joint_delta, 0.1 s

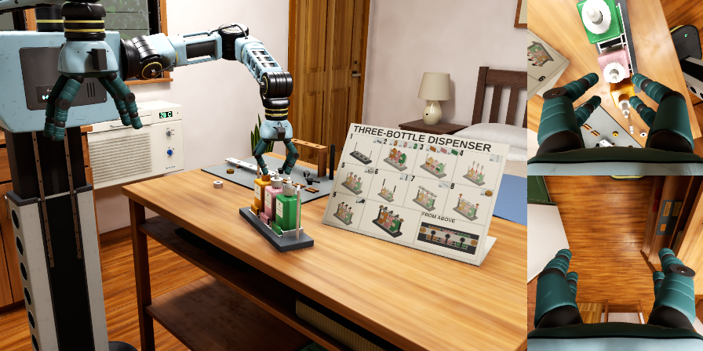R joints 115 21 -101 64 -69 98 133, 555 -125 382, 0 0 -100, 0 100 0, 112, tips 19 -66 131, 19 66 131, -19 66 131, -19 -66 131. L joints -39 103 23 106 -84 71 -103, 420 415 170, 1 -1 -100, -57 -82 0, 43, tips 18 29 131, 19 -30 131, -19 -29 131, -19 29 131. Torso joints 796. Base. Camera 1315 -444 548, -70 64 -31, 67 74 1

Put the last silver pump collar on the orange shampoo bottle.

L585482516508522601496499t500500500i500499500m500500500r500500500 B500500500
